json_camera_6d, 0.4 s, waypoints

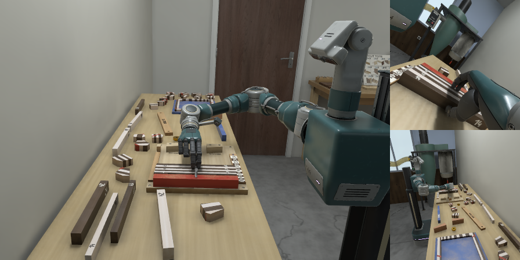R 2 117 1058, 2 98 -21, 2 -21 -98, 45, tips 15 16 124, 24 76 126, 6 77 125, -10 41 66, -21 39 59. Base. Camera 1316, 3 -95 -32
{"arm": {"position": [0.002, 0.117, 1.058], "rotation": [1.000, -0.015, 0.024, 0.020, -0.213, -0.977], "gripper": 0.045, "thumb": [0.015, 0.016, 0.124], "index": [0.024, 0.076, 0.126], "middle": [0.006, 0.077, 0.125], "ring": [-0.010, 0.041, 0.066], "little": [-0.021, 0.039, 0.059]}, "base": [0.000, 0.000, 0.000]}

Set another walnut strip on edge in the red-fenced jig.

{"arm": {"position": [0.002, 0.113, 1.059], "rotation": [1.000, -0.016, 0.024, 0.020, -0.214, -0.977], "gripper": 0.039, "thumb": [0.015, 0.018, 0.124], "index": [0.024, 0.070, 0.126], "middle": [0.006, 0.072, 0.125], "ring": [-0.010, 0.041, 0.066], "little": [-0.021, 0.040, 0.058]}, "base": [0.000, -0.001, 0.000]}
